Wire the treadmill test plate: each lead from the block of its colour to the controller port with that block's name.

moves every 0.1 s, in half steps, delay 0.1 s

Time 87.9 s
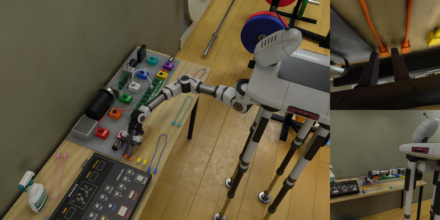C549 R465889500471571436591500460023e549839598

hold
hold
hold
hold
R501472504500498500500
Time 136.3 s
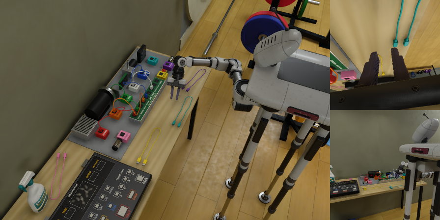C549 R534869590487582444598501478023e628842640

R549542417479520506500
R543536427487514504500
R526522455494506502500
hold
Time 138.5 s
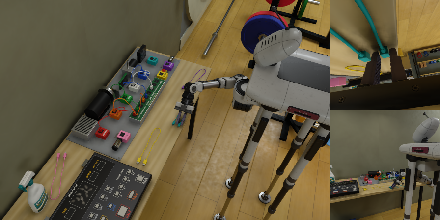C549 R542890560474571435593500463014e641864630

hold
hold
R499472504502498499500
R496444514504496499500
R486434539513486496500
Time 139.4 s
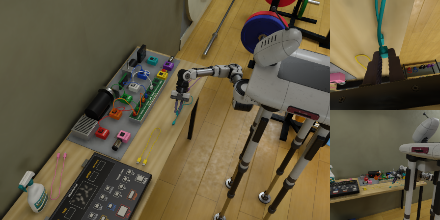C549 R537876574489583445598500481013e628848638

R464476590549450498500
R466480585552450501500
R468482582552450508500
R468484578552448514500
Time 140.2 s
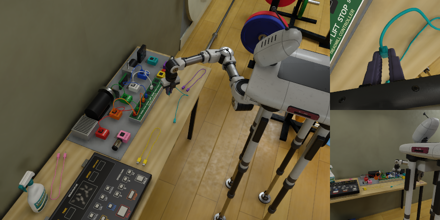C549 R524868608494599510587500549013e609818640

R477486578541448534500
R478486583538450537500e592508509
R477488586532450539500e604524505
R472496591526454538500e600544500
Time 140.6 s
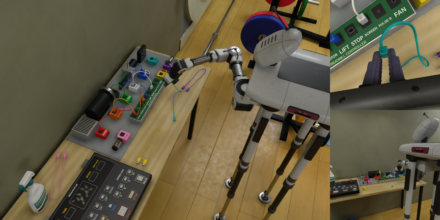C549 R520865624465589530564500577013e621817641

R467502593521458538500
R459516589517468530500
R454530578511478522500e522552496
R451542554504488513500e489538499
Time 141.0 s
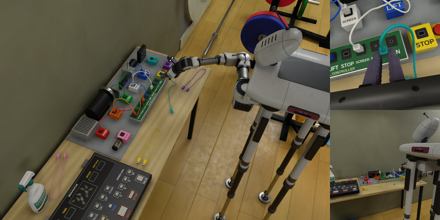C549 R513866642438573529541499591013e638827640

R457544531
R472530512
R488514503
R498502499500500500500
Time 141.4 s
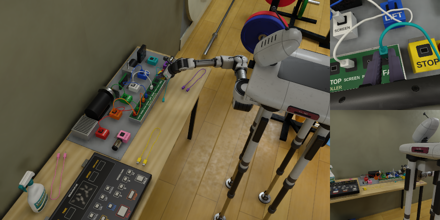C549 R506873648435571527538500592013e635833640

hold
hold
R500510500
R500518500
R500522500
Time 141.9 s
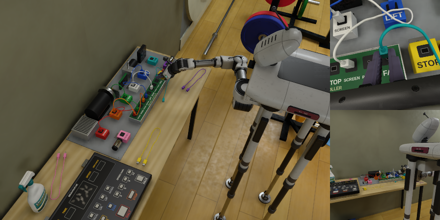C549 R506874648435571527538500593013e634833640

R500520500
R500518500
R500514500
hold
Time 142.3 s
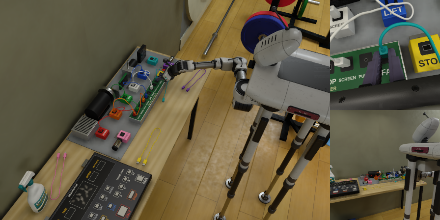C549 R506877648435570527538500592013e635836640

R498508501
hold
hold
hold
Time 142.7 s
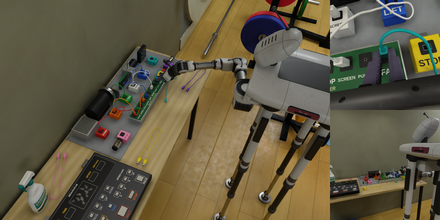C549 R506878648434570527538500592013e635837640

R498514501499500496500
R498520501
R498526501498500494500
R498532501496500493500
R498532501
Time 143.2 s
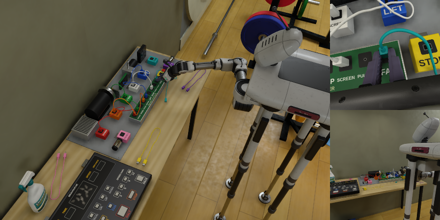C549 R506879648434570528538499593013e634837640

R498524501
R498514501499500496500e494494502
R498506501499500498500e501492502
R498502501500500500500
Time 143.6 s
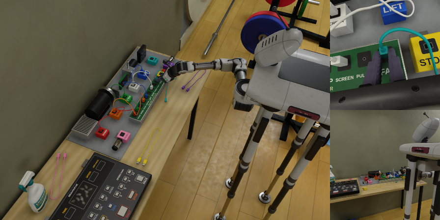C549 R506880648435571527538499593013e634837640

R498498501
hold
hold
R498498501501500502510
hold
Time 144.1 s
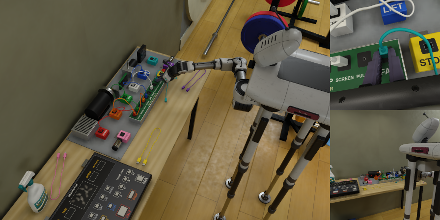C549 R506880648435571527538499593013e634836640

hold
hold
hold
hold
R521478492
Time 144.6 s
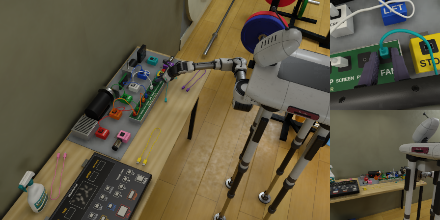C549 R506879648435571527538500593023e634837640

R538456481499502498500
R546448472496508493500
R540460466491514484500e495448504
R528476467485526469500
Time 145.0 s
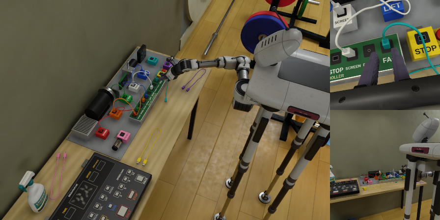C549 R513872644438573528541500591023e639833640

R518488470477538457500
R513496473469544451500
R510498476463546452500e401452497
R510498476460548455500
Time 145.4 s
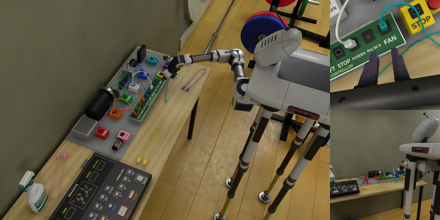C549 R517869638468591525563500578023e626821641

R507500475456548456500
R505504476453546461500
R506506477451546466500
R507506479448548471500
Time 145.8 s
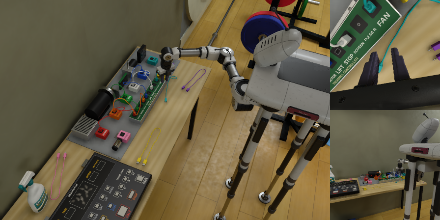C549 R518869633500600500585500553023e609818640

R507506479445548474500e472536496
R506510477442546479500e484544496
R506512477444546485500e502552499
R506518477445544489500e516564499
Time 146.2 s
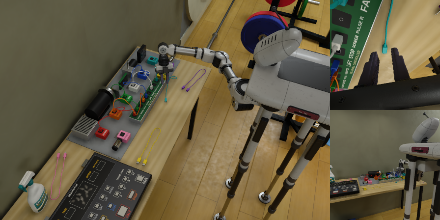C549 R519870628509591460598500522023e603825639

R508522477448542494500e532570501
R507530475460532497500e533566499
R507538475473520500500e532554497
R503528482488510501500
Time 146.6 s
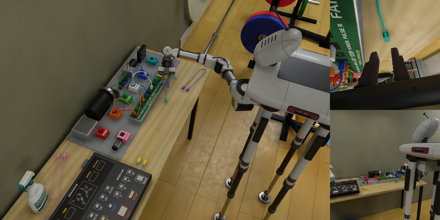C549 R521876624498573432600500496023e608838639

R500512494496504501500
hold
hold
R502512477500496500500
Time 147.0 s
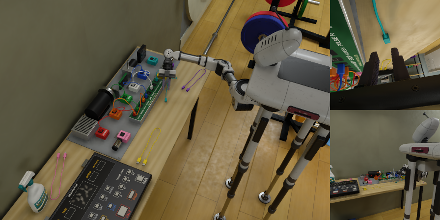C549 R521878622495571430600500493023e610842638

R503526453500494500500
R505538444500494500500
R504542455500496500500
R502542472
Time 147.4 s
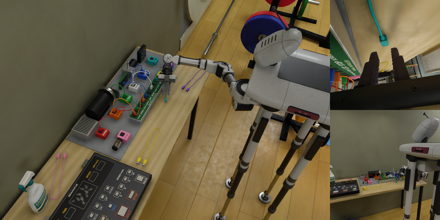C549 R521884614498571430600500497023e611846638

R500534485
R501522496
hold
hold
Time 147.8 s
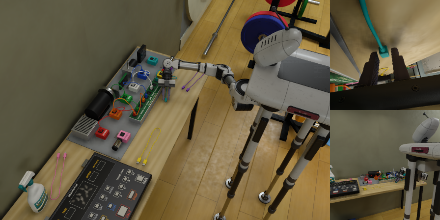C549 R521890611498571429600500497023e611850637

R500498500500500500477
hold
R500500500
hold
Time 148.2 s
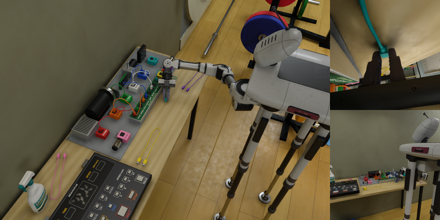C549 R521890611498571429600500497013e611850637

hold
hold
R499472504502498499500e500478506
R501442510504496501500e497458511
R505418532511492501500
